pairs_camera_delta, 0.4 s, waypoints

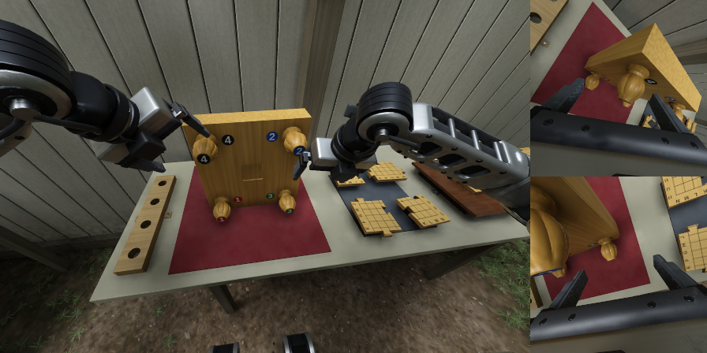R 132 0 427, -13 40 91, 99 6 11, 108. L -169 -54 354, 21 16 97, 80 -60 -7, 108. Base. Camera 1268, 0 -73 -68

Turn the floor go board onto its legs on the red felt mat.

R: position x=+52 y=-2 z=+39 rotation rx=-23.6 ry=+7.4 rz=+22.6 | L: position x=-61 y=+17 z=+23 rotation rx=-16.6 ry=+5.2 rz=-31.4 | base forward=+0 left=+0 turn_left=+0.0
